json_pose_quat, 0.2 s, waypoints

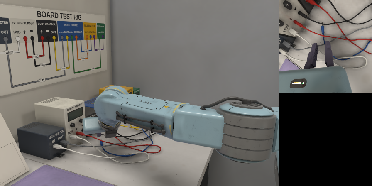R 698 171 74, 47 -53 -71, -74 -67 1, 21. Base. Camera 279 797 393, 42 -88 -24, -90 -43 0
{"arm": {"position": [0.698, 0.171, 0.074], "rotation": [0.158, 0.845, -0.374, 0.349], "gripper": 0.021}, "base": [0.000, 0.000, 0.000]}

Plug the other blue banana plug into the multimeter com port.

{"arm": {"position": [0.700, 0.171, 0.071], "rotation": [0.157, 0.845, -0.374, 0.348]}}
